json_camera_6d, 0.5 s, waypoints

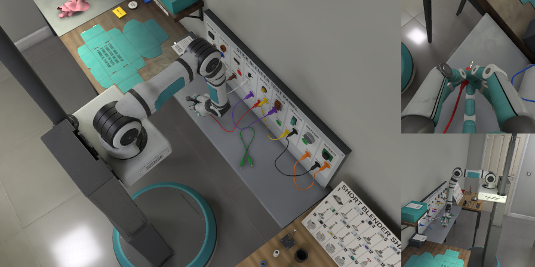R -17 -144 1900, -40 -12 91, 87 -35 34, 5, tips 0 -9 142, 7 -2 140, 5 7 141, -4 13 143, -11 -9 144. Base. Camera 1692, -7 -45 -89
{"arm": {"position": [-0.017, -0.144, 1.900], "rotation": [-0.281, -0.928, -0.244, 0.870, -0.354, 0.343], "gripper": 0.005, "thumb": [0.000, -0.009, 0.142], "index": [0.007, -0.002, 0.140], "middle": [0.005, 0.007, 0.141], "ring": [-0.004, 0.013, 0.143], "little": [-0.011, -0.009, 0.144]}, "base": [0.000, 0.000, 0.000]}

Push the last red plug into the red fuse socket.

{"arm": {"position": [-0.020, -0.213, 1.772], "rotation": [0.016, -0.945, -0.326, 0.976, -0.057, 0.211], "gripper": 0.009, "thumb": [0.000, 0.007, 0.130], "index": [-0.014, 0.004, 0.123], "middle": [-0.009, -0.012, 0.122], "ring": [0.009, -0.012, 0.122], "little": [0.015, 0.006, 0.122]}, "base": [0.000, 0.000, 0.000]}
